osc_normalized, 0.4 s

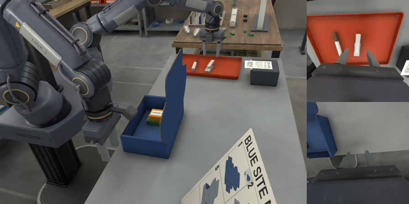R 391 -292 143, 0 0 -100, 0 -100 0, 44. L 572 486 83, 0 0 -100, 98 -18 0, 56. Base. Camera 689 -698 618, -30 77 -57, 95 30 -9

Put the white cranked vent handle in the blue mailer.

[0.000, 0.000, 0.000, 0.000, 0.000, 0.000, 0.19, -0.014, -0.014, -0.261, 0.009, -0.013, 0.000, 0.12, 0.000, 0.000, 0.000]
